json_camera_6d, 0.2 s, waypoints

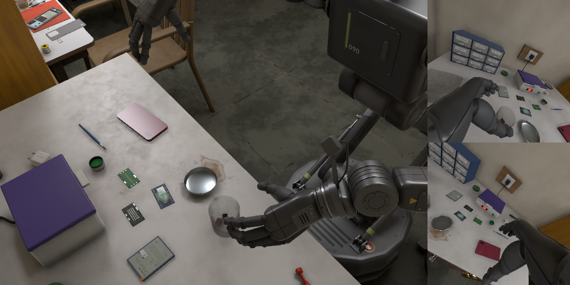R -112 -215 913, 9 66 75, -81 49 -32, 96, tips 15 -12 123, 21 106 124, 4 106 125, -13 107 122, -28 104 102. L 62 116 748, -62 -5 78, 64 -61 47, 86, tips 15 4 124, 21 -97 126, 4 -98 125, -12 -98 122, -28 -98 105. Camera 784, -9 -66 -75
{"right": {"position": [-0.112, -0.215, 0.913], "rotation": [0.576, 0.578, -0.577, -0.812, 0.485, -0.325], "gripper": 0.096, "thumb": [0.015, -0.012, 0.123], "index": [0.021, 0.106, 0.124], "middle": [0.004, 0.106, 0.125], "ring": [-0.013, 0.107, 0.122], "little": [-0.028, 0.104, 0.102]}, "left": {"position": [0.062, 0.116, 0.748], "rotation": [-0.459, -0.789, -0.409, 0.638, -0.613, 0.466], "gripper": 0.086, "thumb": [0.015, 0.004, 0.124], "index": [0.021, -0.097, 0.126], "middle": [0.004, -0.098, 0.125], "ring": [-0.012, -0.098, 0.122], "little": [-0.028, -0.098, 0.105]}}

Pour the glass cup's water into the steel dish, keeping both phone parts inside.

{"done": true}
